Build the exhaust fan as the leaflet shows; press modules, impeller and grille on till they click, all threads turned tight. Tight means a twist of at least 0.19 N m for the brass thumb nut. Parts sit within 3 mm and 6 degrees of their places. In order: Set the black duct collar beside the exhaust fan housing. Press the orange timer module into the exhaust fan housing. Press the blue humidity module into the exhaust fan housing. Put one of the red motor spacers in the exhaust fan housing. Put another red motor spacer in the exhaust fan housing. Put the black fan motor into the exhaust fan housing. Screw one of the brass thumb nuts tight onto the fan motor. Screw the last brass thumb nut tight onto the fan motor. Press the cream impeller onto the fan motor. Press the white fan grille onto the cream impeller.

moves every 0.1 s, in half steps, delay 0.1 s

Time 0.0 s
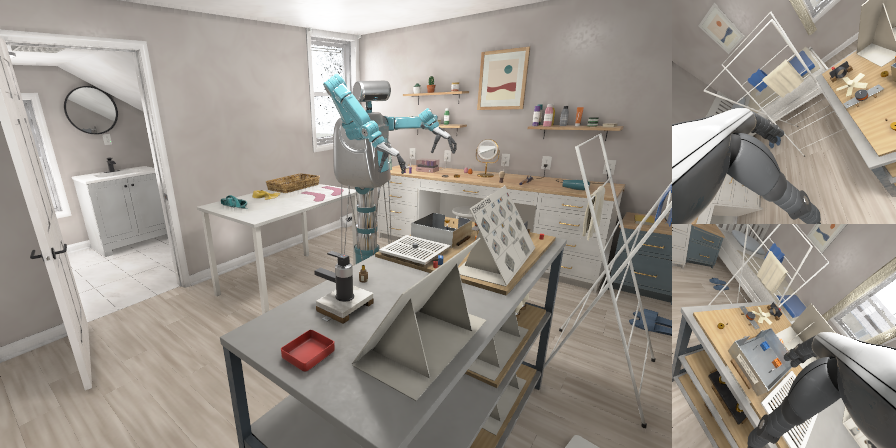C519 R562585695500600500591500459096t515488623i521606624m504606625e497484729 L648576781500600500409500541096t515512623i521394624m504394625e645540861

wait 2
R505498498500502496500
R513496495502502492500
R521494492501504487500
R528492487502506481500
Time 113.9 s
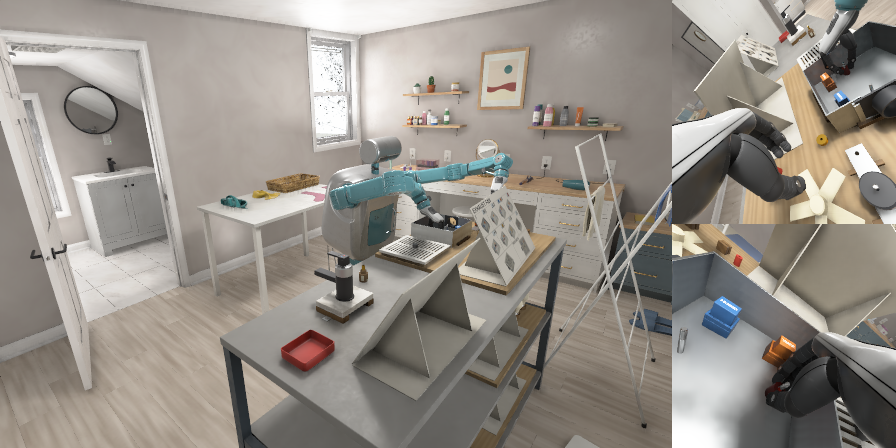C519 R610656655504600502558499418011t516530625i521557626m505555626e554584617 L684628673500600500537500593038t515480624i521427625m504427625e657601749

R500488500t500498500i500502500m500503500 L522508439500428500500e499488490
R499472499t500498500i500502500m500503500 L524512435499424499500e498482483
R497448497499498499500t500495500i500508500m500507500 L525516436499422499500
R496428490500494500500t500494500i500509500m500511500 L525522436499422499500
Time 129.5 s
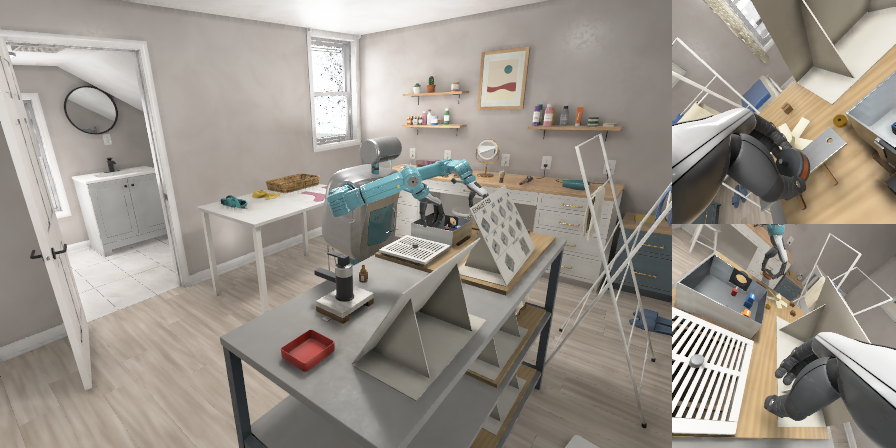C519 R587619592500600500592500539027t515526625i521568626m505568626e499595589 L665634689500600500426500567038t515481624i521428625m504428625e651597778

L391472446e513454426
L386488444503498500500e514456414
L385496443e510456404
L386502444e502458395
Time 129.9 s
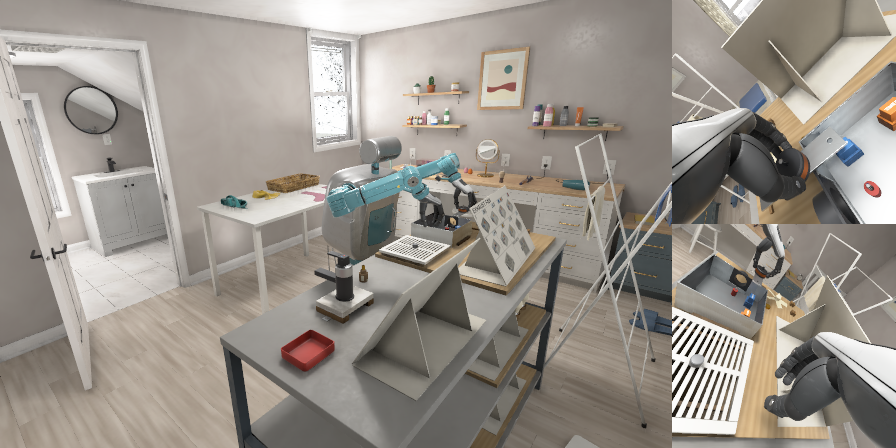C519 R587619592500600500592500539027t515526625i521568626m505568626e499595589 L642631678500600501425500566038t515481624i521428625m504428625e654588761

L391506446e493464389
L403516451e486472393
L420526460
L453538475
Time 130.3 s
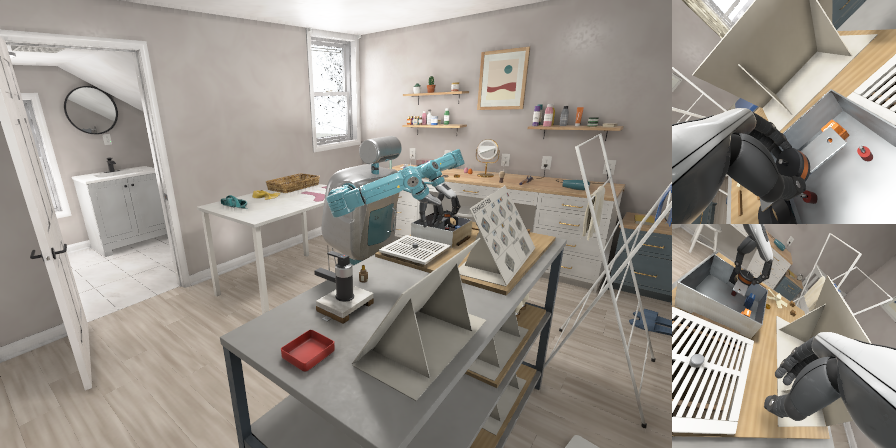C519 R587619592500600500592500539027t515526625i521568626m505568626e499595589 L622634667500600501425500566038t515481624i521428625m504428625e651582739

L481546491
L497542500
L500528500
L500512500
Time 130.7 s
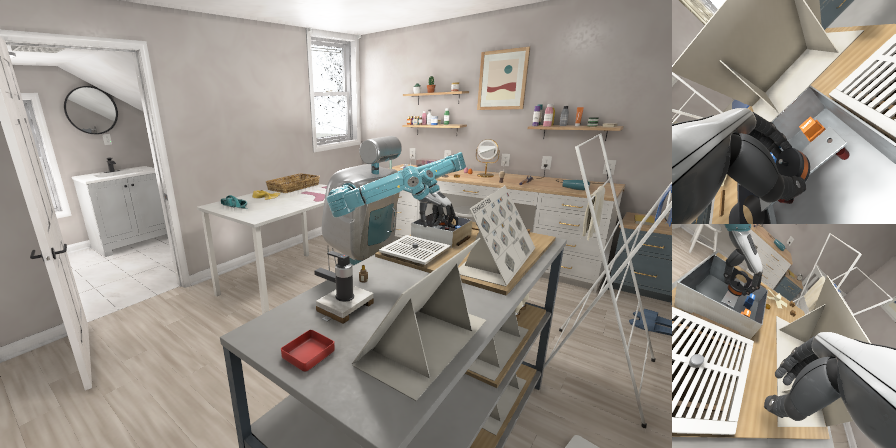C519 R587619592500600500592500539027t515526625i521568626m505568626e499595589 L619643666500600501425499566038t515481624i521428625m504428625e652586734

hold
hold
hold
L500500500501498501500
L501502499
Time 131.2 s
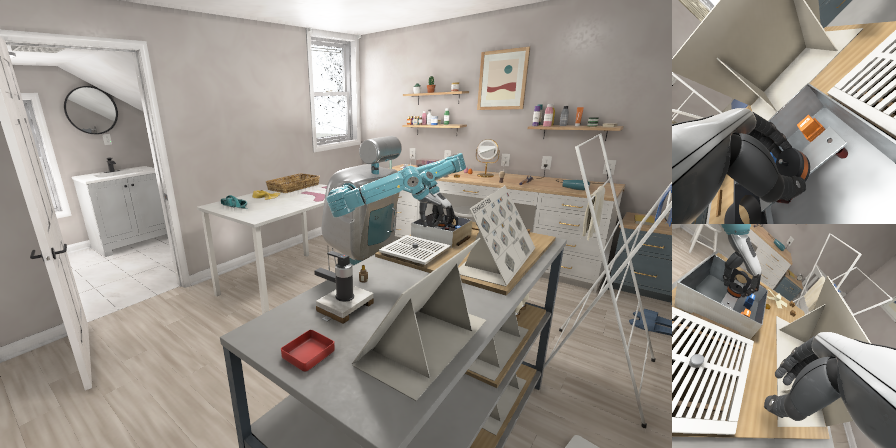C519 R587619592500600500592500539027t515526625i521568626m505568626e499595589 L619643666500600501425499566038t515481624i521428625m504428625e652586734

L501504499
L500504500
L499504501
L500506500
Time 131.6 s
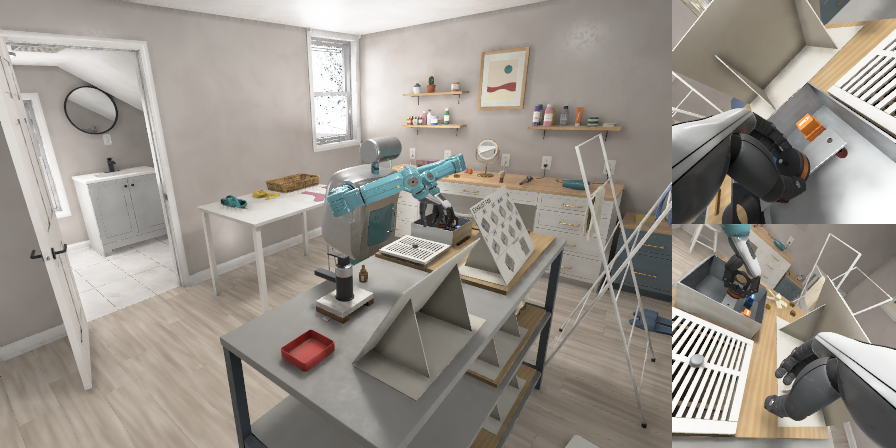C519 R587619592500600500592500539027t515526625i521568626m505568626e499595589 L619645666499600502424498565038t515481624i521428625m504428625e652587734

L500506500
L500506500
hold
hold
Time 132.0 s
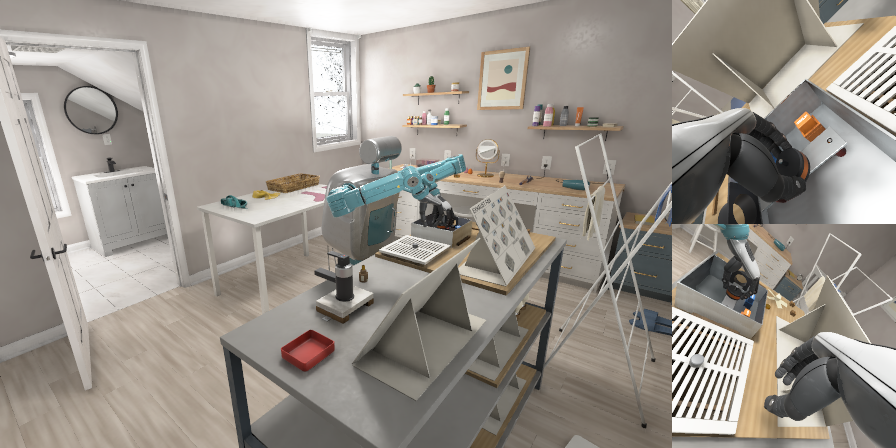C519 R587619592500600500592500539027t515526625i521568626m505568626e499595589 L619646666499600501424499565038t515481624i521428625m504428625e652588733

hold
L500506500
L500512500
L500512494
L500508492
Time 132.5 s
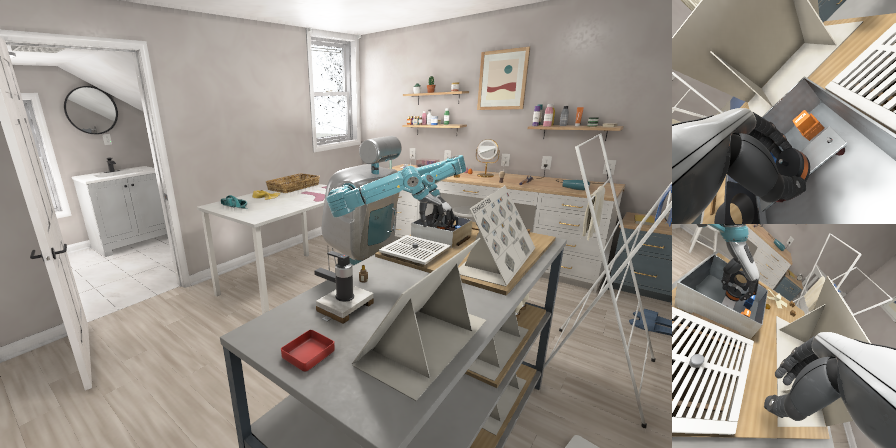C519 R587619592500600500592500539027t515526625i521568626m505568626e499595589 L619648666499600502424498565038t515481624i521428625m504428625e652589733

L500504503
L498502513
L494502508
L492500497e497490494
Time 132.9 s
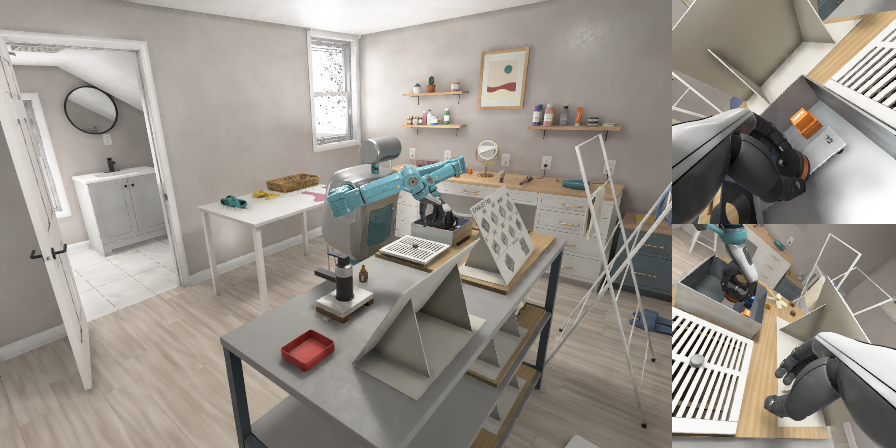C519 R587619592500600500592500539027t515526625i521568626m505568626e499595589 L619649667499600501424499565038t515481624i521428625m504428625e653589733

L500500497
L511500500
L508500500
L499500499
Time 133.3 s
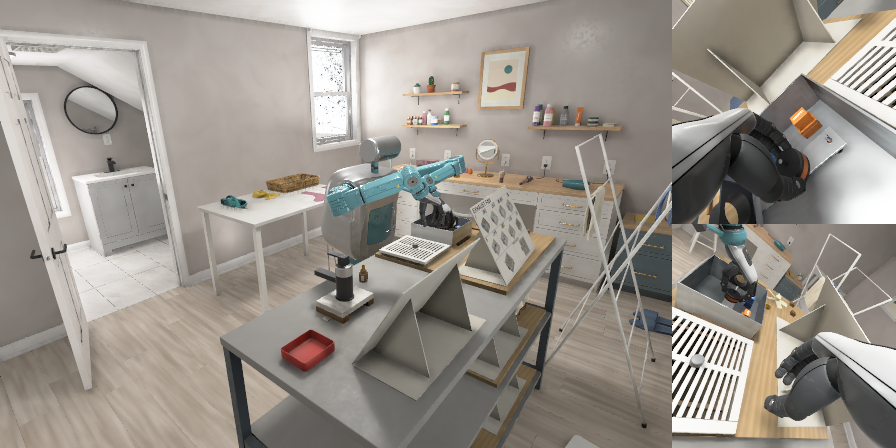C519 R586619592500600500592500539027t515526625i521568626m505568626e499594589 L620649666499600501425499566038t515482624i521428625m504428625e653589733

L497500500
hold
hold
hold
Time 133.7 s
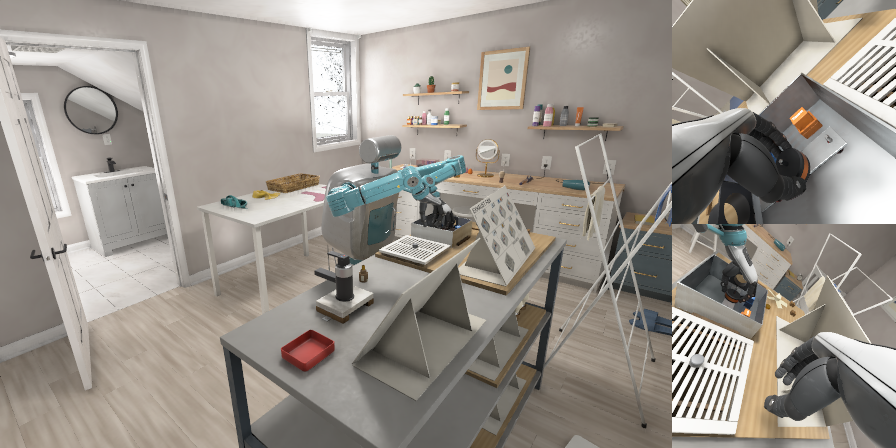C519 R587619592500600500592500539027t515526625i521568626m505568626e499594589 L619650666499600501424499565039t515482624i521428625m504427625e652589733

hold
Lt501477495i499514497m501508498
Lt500490498i500506499m500503499
Lt500501500i500499500m500499500
L500498500i500499500
L500488500t500502500i500498500m500498500
L500472500t500502500i500498500m500498500
L504450499500502500500t500504500i500496500m500495500
L516436499500510500500t500506500i500493500m500492500
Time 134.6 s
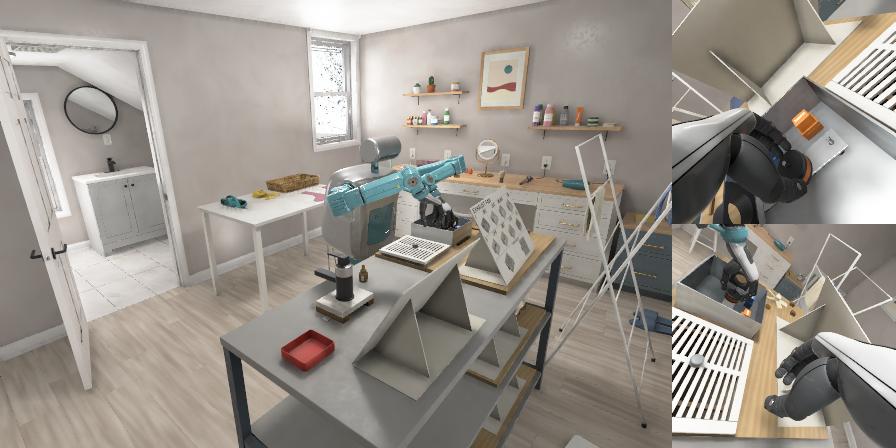C519 R587619592500600500592500539027t515526625i521568626m505568626e499594589 L619646666499600501425499566044t515484624i521425625m504425626e652586734

L548444496500534500500t500504500
L584464494499558501500i500495500
L606484495499570501500
L611496493499574499500
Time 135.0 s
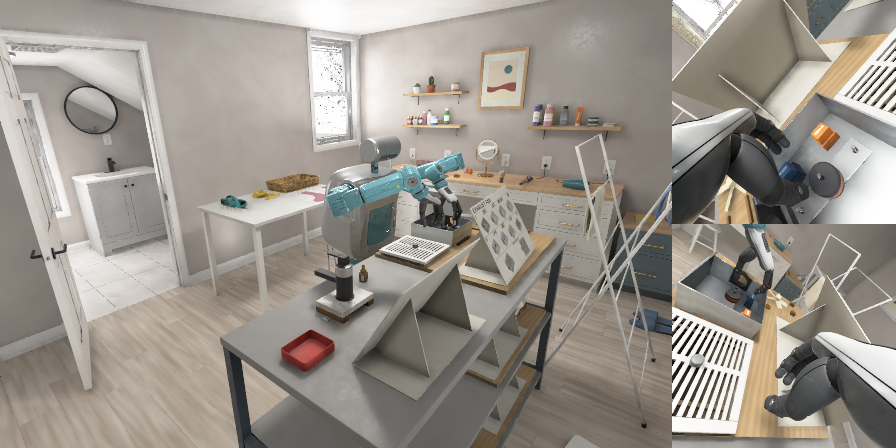C519 R587619592500600500592500539027t515526625i521568626m505568626e499594589 L631636665499600501446498584056t515489624i521418625m504418626e655590752

L608502493499572499500
L604506495497570500500
L598518494496568498500
L592532494496562498500
